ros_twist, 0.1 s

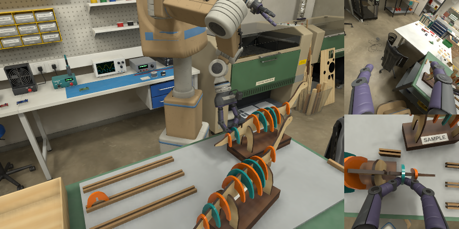R 315 -370 137, 31 -33 -89, -67 -74 4, 0, tips 0 -6 145, 0 9 146. L 425 293 438, 78 -35 -52, -12 -90 43, 126, tips 0 75 146, 0 -74 147. Base. Camera 381 -1117 619, -33 81 -49, 94 35 -6

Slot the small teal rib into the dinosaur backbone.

right_twist: {linear: {x: -0.004, y: 0.003, z: -0.006}, angular: {x: 0.00, y: 0.00, z: 0.00}}
right_gripper: {position: 0.000}
right_thumb: {thumb_x: 0.000, thumb_y: 0.000, thumb_z: 0.000}
right_index: {index_x: 0.000, index_y: 0.000, index_z: 0.000}
left_twist: {linear: {x: 0.000, y: 0.000, z: 0.000}, angular: {x: 0.00, y: 0.00, z: 0.00}}
left_gripper: {position: 0.126}
left_thumb: {thumb_x: 0.000, thumb_y: 0.000, thumb_z: 0.000}
left_index: {index_x: 0.000, index_y: 0.000, index_z: 0.000}
cmd_vel: {linear: {x: 0.000, y: 0.000}, angular: {z: 0.00}}
